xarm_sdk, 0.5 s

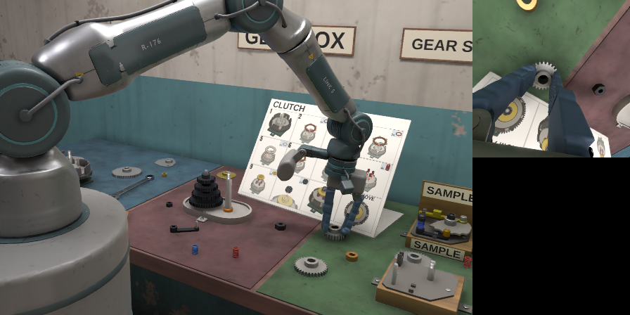R 661 -145 26, -4 9 -99, -47 87 10, 28. Base. Camera -215 -680 497, 69 66 -29, 70 -71 2
arm.set_servo_cartesian([661.3, -145.3, 26.2, 174.3, 0.4, -151.6])
arm.set_gripper_position(263)
base.move(0.0, 0.0, 0.0)

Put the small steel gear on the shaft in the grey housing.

arm.set_servo_cartesian([661.2, -146.3, 118.3, 174.4, 0.4, -151.6])
arm.set_gripper_position(0)
base.move(0.1, 0.2, 0.0)
